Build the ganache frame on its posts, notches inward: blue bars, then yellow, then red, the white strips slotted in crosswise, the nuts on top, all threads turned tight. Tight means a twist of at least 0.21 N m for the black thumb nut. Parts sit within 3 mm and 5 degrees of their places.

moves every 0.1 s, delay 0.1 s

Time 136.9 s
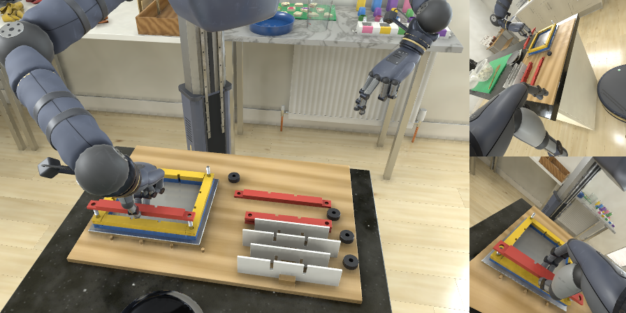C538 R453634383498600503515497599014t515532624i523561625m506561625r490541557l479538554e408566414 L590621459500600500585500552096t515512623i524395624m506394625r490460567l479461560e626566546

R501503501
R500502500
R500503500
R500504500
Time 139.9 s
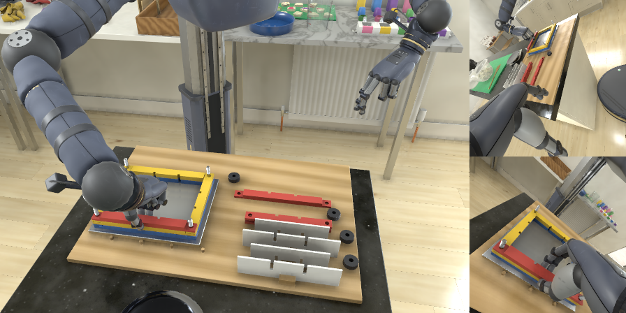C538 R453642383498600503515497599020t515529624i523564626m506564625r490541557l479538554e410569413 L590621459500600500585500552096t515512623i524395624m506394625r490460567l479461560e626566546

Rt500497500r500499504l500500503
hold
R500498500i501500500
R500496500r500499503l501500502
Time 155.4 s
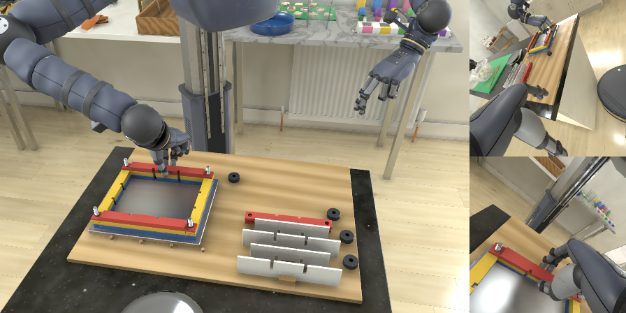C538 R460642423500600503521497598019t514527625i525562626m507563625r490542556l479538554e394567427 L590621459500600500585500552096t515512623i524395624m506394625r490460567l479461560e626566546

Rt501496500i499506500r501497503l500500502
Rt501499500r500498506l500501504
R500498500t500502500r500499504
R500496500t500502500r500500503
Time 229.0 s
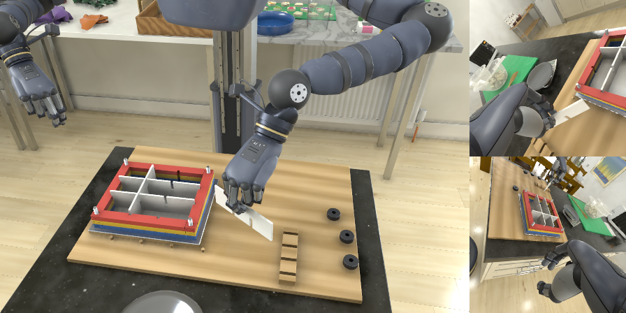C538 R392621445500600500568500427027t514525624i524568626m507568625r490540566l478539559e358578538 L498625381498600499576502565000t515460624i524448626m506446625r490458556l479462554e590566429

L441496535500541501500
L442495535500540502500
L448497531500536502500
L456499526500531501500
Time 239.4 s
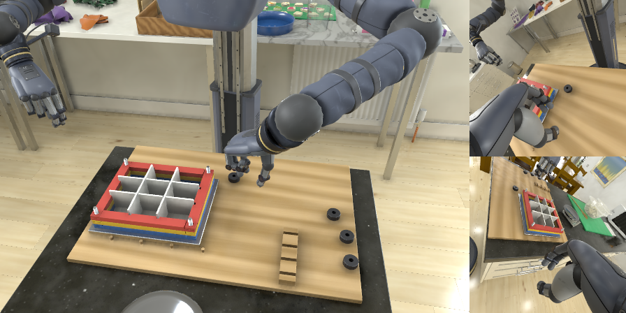C538 R392621445500600500568500427027t514525624i524568626m507568625r490540566l478539559e358578538 L517627396498600501562502422033t515477624i523430626m506430625r490460566l479461560e586565426

L570501494499531498500
L568503494499530498500
L559509495500527498500e507492504
L547517496500521499500
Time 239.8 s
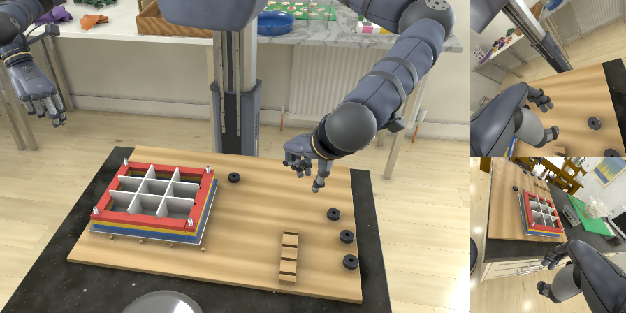C538 R392621445500600500568500427027t514525624i524568626m507568625r490540566l478539559e358578538 L545628394499600500524501403033t515477624i523430626m506430625r490460566l479461560e591561429

L531524497500514499500
L517529499500508499500
L506527500
L501520500
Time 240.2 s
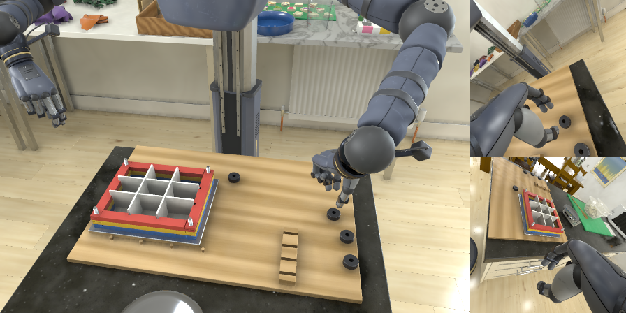C538 R392621445500600500568500427027t514525624i524568626m507568625r490540566l478539559e358578538 L553639393499600501510501401033t515477624i523430626m506430625r490460566l479461560e590564429

L500511500
hold
hold
hold
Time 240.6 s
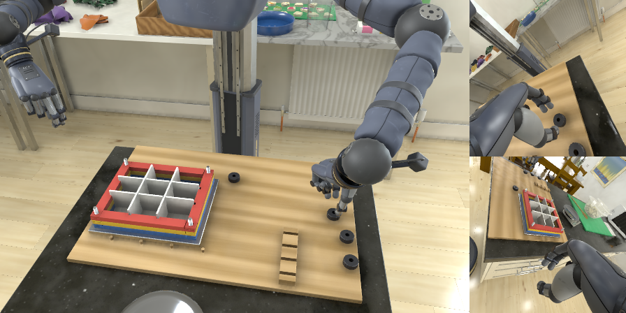C538 R392621445500600500568500427027t514525624i524568626m507568625r490540566l478539559e358578538 L553642393500600501510501401033t515477624i523430626m506430625r490460566l479461560e590565429

L500503500
L500506500499500499500
L501511500
L501514500
L501515501
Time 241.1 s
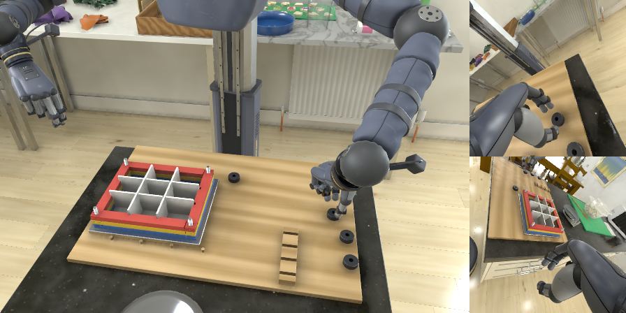C538 R392621445500600500568500427027t514525624i524568626m507568625r490540566l478539559e358578538 L554645393500600500510500401033t515477624i523430626m506430625r490460566l479461560e589567428

L500513501
L500509500
L500505500
L500503500
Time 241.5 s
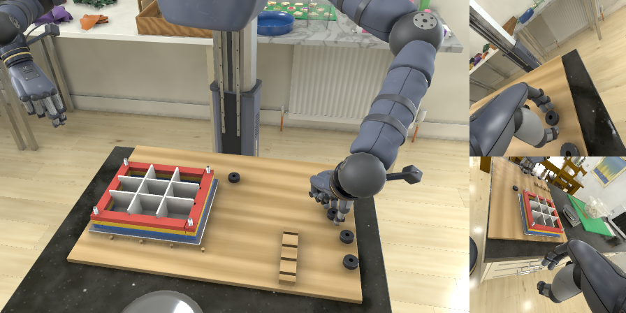C538 R392621445500600500568500427027t514525624i524568626m507568625r490540566l478539559e358578538 L554650393500600500510500401033t515477624i523430626m506430625r490460566l479461560e587569428

L500501500
hold
hold
Lt500495500i500506500m500505500
hold
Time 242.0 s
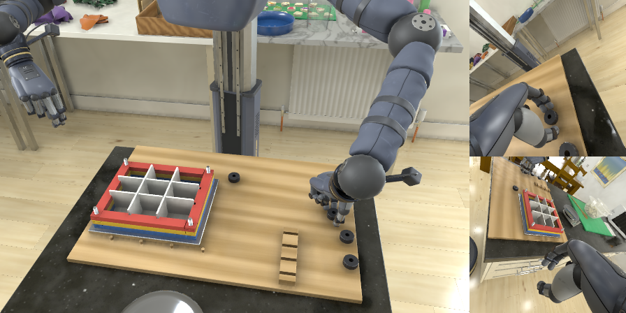C538 R392621445500600500568500427027t514525624i524568626m507568625r490540566l478539559e358578538 L554651393500600500510500401031t515477624i523431626m506430625r490460566l479461560e587569428

Lt500495500i500506500m500505500
Lt500496500i500506500m500505500
Lt500501500i500501500m500505500
Lt500499500i500503499m500501500
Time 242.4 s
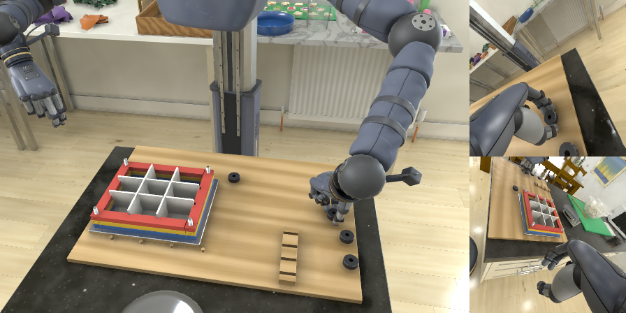C538 R392621445500600500568500427027t514525624i524568626m507568625r490540566l478539559e358578538 L554650393500600500510500401023t515474625i524436626m506436626r490460566l479461560e587569428

Lt501488497i499506498m500504498r500500498l500500499
Lt503477493i499511496m500508496r500500497l501500497
hold
Lt503479493i498512496m499509496r500500497l501499497
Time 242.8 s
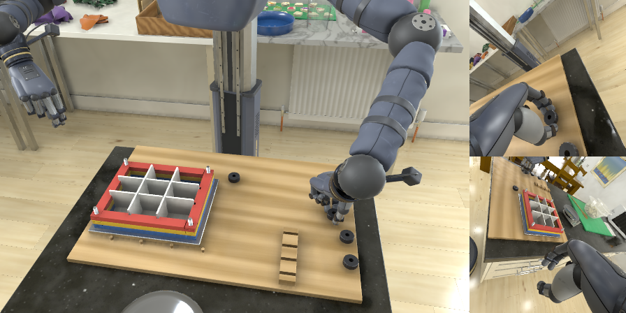C538 R392621445500600500568500427027t514525624i524568626m507568625r490540566l478539559e358578538 L554651393500600500510500401020t515472624i525437625m507437625r490460564l479461557e587569428

Lm499510496r500500497l501499497
Lt503479494
Lt503478493r500500497l500500498
Li498513496l500500498
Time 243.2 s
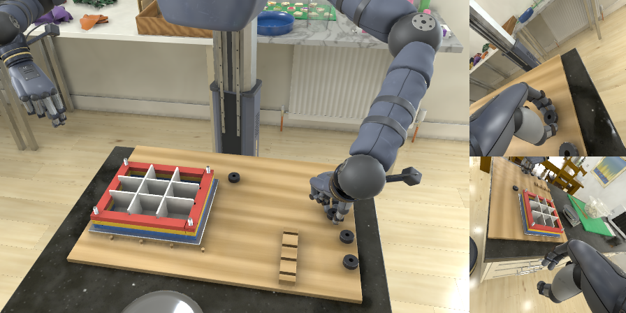C538 R392621445500600500568500427027t514525624i524568626m507568625r490540566l478539559e358578538 L554651393500600500510500401019t515472624i524437625m506437625r491460561l479460554e587569428

Lt503477493m500510496r500500497l500500498
Lt503477492l500499498
L500498500t503476492r499499498
L500496500i497514495m499511495l500499499
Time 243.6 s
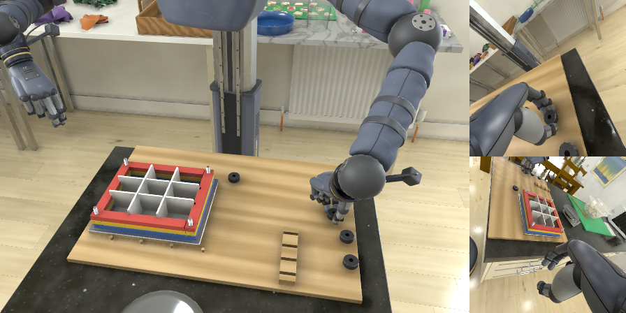C538 R392621445500600500568500427027t514525624i524568626m507568625r490540566l478539559e358578538 L554650393500600500510500401019t515471624i525437626m506437625r490460558l479459552e587569428

L500489500t503475491l500499499
L500482500t504475491m499512495r500499499
L499474501t504474491
L496467502500498500500i497515495m500512495r500498499
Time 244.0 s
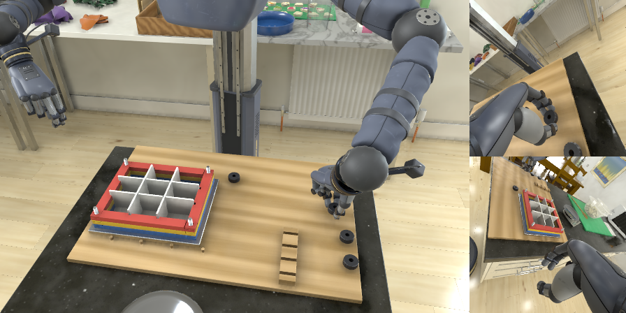C538 R392621445500600500568500427027t514525624i524568626m507568625r490540566l478539559e358578538 L553643393500600499510499401019t514471624i524437625m505437625r490459557l478458551e590566429

L488466504500494500500t504473490
L477471506500488500500e506489502
L463480510500480500500e503492500
L450489513500473500500
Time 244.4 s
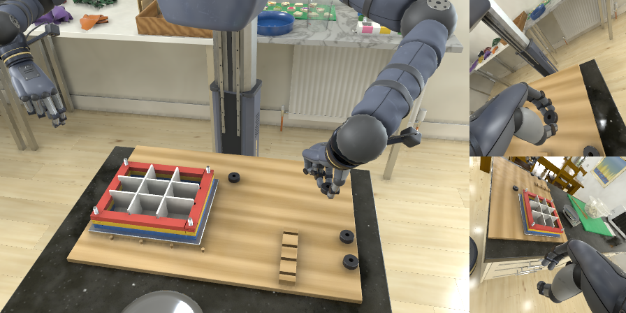C538 R392621445500600500568500427027t514525624i524568626m507568625r490540566l478539559e358578538 L544631396501600499528499404019t514471624i524437626m506437625r490457556l478458551e592561430

L440495516501468501500
L436499518501465501500
L434500518500464501500
L434501518500464501500
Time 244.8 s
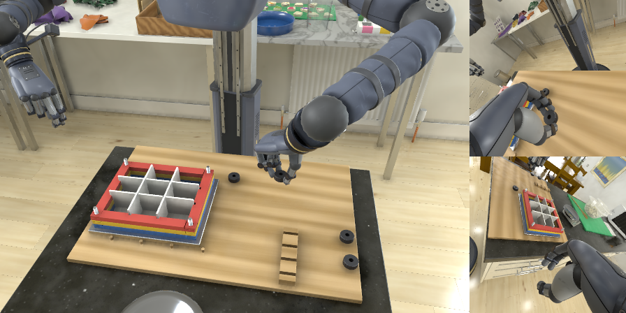C538 R392621445500600500568500427027t514525624i524568626m507568625r490540566l478539559e358578538 L518630403501600500570499428019t514471624i524437626m506437625r490457556l478458551e591564430

L434500518500465501500e491508495
L434501518499465501500e486508491
L435501517499465501500
L438500517500467501500
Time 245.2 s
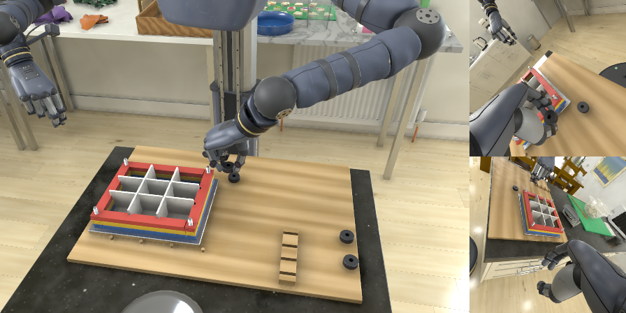C538 R392621445500600500568500427027t514525624i524568626m507568625r490540566l478539559e358578538 L491630411502600500596498472019t514471624i524437626m506437625r490457556l478458551e586568426

L439500517499468501500e468534493
L437500517499467501500e457550499
L435500517499465501500e444553501
L433500517499464501500
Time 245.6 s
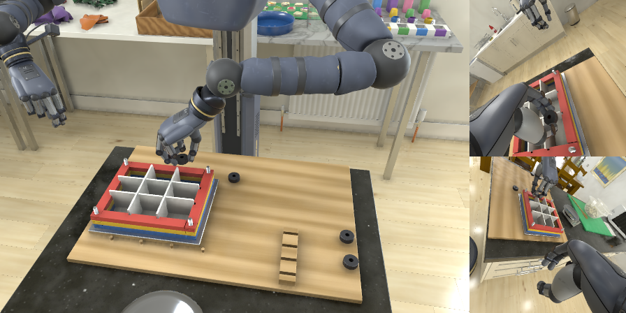C538 R392621445500600500568500427027t514525624i524568626m507568625r490540566l478539559e358578538 L465630418501600501598499520019t514471624i524437626m506437625r490457556l478458551e568585424

L435500517498465501500
L443501515498469500500
L454503512499475500500
L468505509499482500500
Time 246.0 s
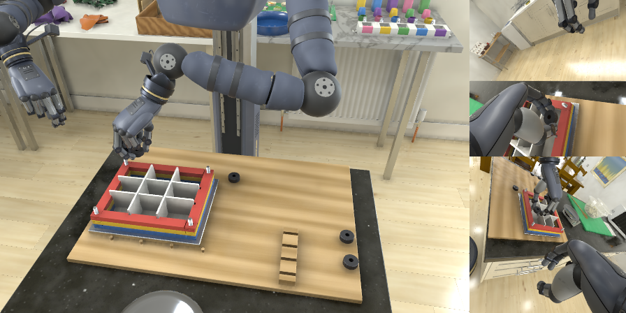C538 R391622445500600500568500427027t514525624i524568626m507568625r490540566l478539559e358578538 L440631425500600501580499560019t514471624i524437626m506437625r490457556l478458551e539600428

L482506505499489500500
L493505502
L498504500
hold
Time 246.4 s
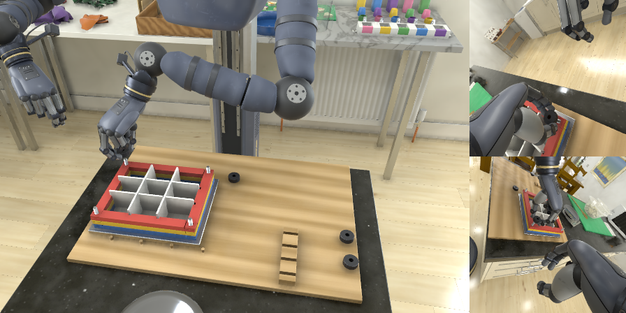C538 R392621445500600500568500427027t514525624i524568626m507568625r490540566l478539559e358578538 L436633426500600500574500568019t514471624i524437626m506437625r490457556l478458551e532602431

hold
hold
L501502501500500501500
L502504502501500501500
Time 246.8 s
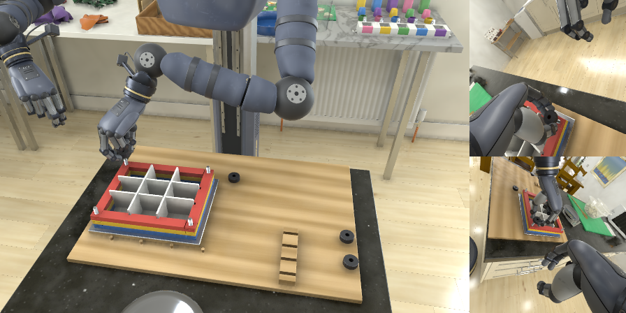C538 R392621445500600500568500427027t514525624i524568626m507568625r490540566l478539559e358578538 L435633426500600500574500568019t514471624i524437626m506437625r490457556l478458551e532602431

L502506501i498516494
L501507500
L500508500
L500509500
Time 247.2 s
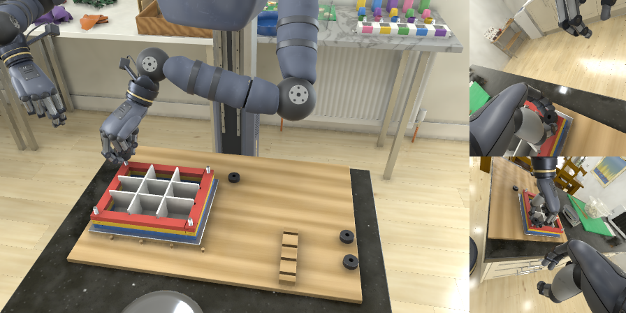C538 R392621445500600500568500427027t514525624i524568626m507568625r490540566l478539559e358578538 L436636427499600501574500568018t514471624i525438625m506437625r490457556l478458551e533603432

L500506501e502500499
hold
hold
hold
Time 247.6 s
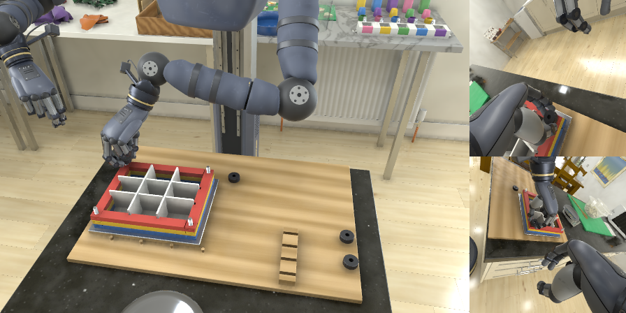C538 R392621445500600500568500427027t514525624i524568626m507568625r490540566l478539559e358578538 L436637426499600501574500568018t514471624i525438625m506437625r490457556l478458551e534603432

L500500501500511500500
L500500501500524500500
L500500501500537500500
L500500501500546500500
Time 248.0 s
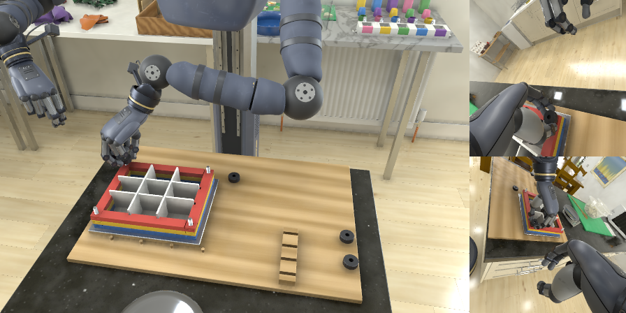C538 R392621445500600500568500427027t514525624i524568626m507568625r490540566l478539559e358578538 L436637426500600501591500541018t514471624i525438625m506437625r490457556l478458551e538599427

L500500501500549500500
L500500501500548500500
L500499501500548500500
L500499501501548500500e480478486
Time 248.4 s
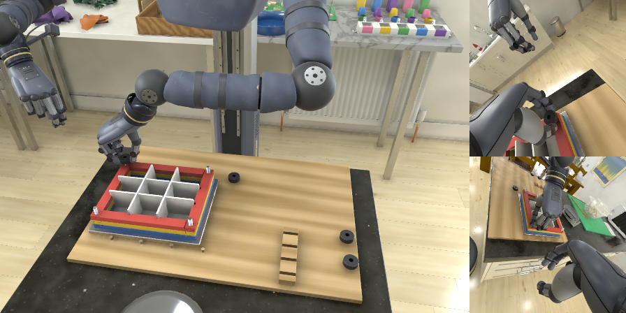C538 R392621445500600500568500427027t514525624i524568626m507568625r490540566l478539559e358578538 L436637426501600500596499472019t514471624i525438625m506437625r490457556l478458551e537586417

L500499501501544501500t505472490
L500499501500539501500
L500499501500527501500
L500499501500512500500
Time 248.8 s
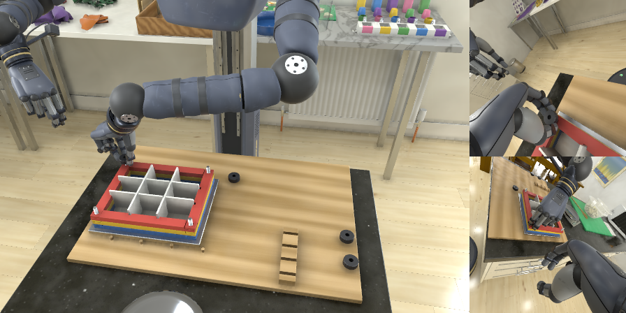C538 R392622445500600500568500427027t514525624i524568626m507568625r490540566l478539559e358578538 L436637426500600500567500426019t515472624i525438625m506438625r490457556l478458551e527582416

L500499501500503500500
L500499501
Ri500501500m500501500 Lt504473490m500511495
Rt501498500i500503500m500503500 Lt502487497i498507498m500505498
Lt500501500i500499500m499500500
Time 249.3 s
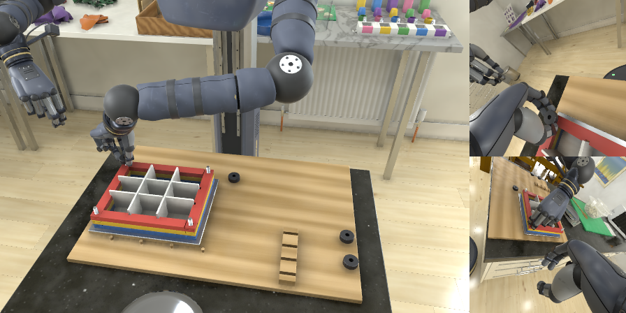C538 R392621445500600500568500427030t515524624i524570626m507570625r490540566l478539559e358578538 L436637427500600500565500424020t515472624i524438625m506437625r490457556l478458551e527582416

Lt500501500i500498500m500498500
Rt500499500 Lt500502500i500497500m500497500
Lt500502500i500496500m500496500
Lt501504500i500493500m500494500r500501502l500501501
Lr500501504l501503503
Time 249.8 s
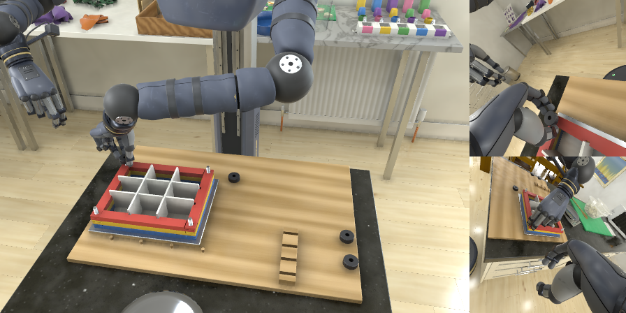C538 R392621445500600500568500427032t515523624i524571626m507571625r490540566l478539559e358578538 L436637427500600500565500424028t515476625i525433625m505433625r490458556l478459551e527582416

Lt500501500i499497500m501497500r500503505l500502505
Lr500501506l500501503
Lm501499500l500500502
Lr500500504l501500502
